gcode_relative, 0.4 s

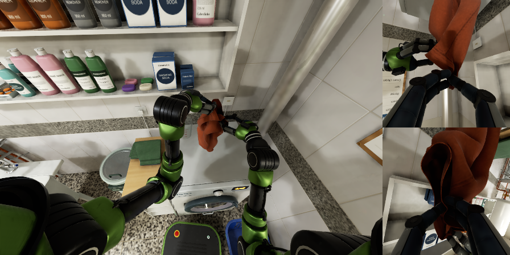R 545 -103 1259, 68 70 -19, -72 60 -35, 0, tips 0 -6 146, 12 5 148, -12 4 147. L 538 -43 1341, 48 -72 -50, 86 50 10, 0, tips 0 13 143, 12 0 145, -12 0 145. Base. Head 5 48. Camera 113 6 1674, 66 6 -75, 9 -100 0

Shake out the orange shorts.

T1 G91 G1 X22.5 Y-14.1 Z14.9 A-9.6 B5.9 C-1.7 S0.0
T2 G91 G1 X16.0 Y2.9 Z-4.8
